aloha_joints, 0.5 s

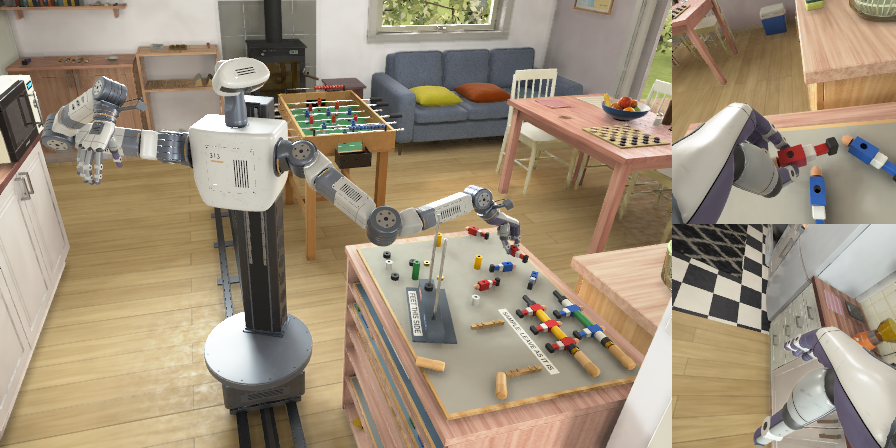R joints 116 73 -63 133 -81 104 -119, 360 -270 356, 0 0 -100, 100 0 0, 96, tips 15 -12 123, 21 106 124, 4 106 125, -13 107 122, -28 104 102. L joints 49 52 103 72 -46 -61 16, 55 915 67, 31 27 -91, 69 -73 2, 5, tips 15 -32 124, 17 -59 126, 6 -45 63, -10 -41 57, -22 -41 52. Torso joints 643. Base. Camera 1520 584 932, -86 -15 -49, -18 98 2
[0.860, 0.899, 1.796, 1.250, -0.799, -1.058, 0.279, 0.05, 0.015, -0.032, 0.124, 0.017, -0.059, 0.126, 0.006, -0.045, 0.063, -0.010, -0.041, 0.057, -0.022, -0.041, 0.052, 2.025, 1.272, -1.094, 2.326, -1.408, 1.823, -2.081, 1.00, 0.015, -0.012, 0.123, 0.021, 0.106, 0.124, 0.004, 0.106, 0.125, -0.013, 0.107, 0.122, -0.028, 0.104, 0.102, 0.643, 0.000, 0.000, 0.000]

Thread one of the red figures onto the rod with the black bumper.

[0.932, 0.757, 1.682, 1.572, -0.671, -1.336, -0.021, 0.00, 0.018, -0.059, 0.113, 0.021, -0.032, 0.112, 0.006, -0.045, 0.063, -0.010, -0.043, 0.056, -0.022, -0.042, 0.051, 2.026, 1.272, -1.093, 2.326, -1.407, 1.823, -2.080, 1.00, 0.015, -0.012, 0.123, 0.021, 0.106, 0.124, 0.004, 0.106, 0.125, -0.013, 0.107, 0.122, -0.028, 0.104, 0.102, 0.643, 0.000, 0.000, 0.000]
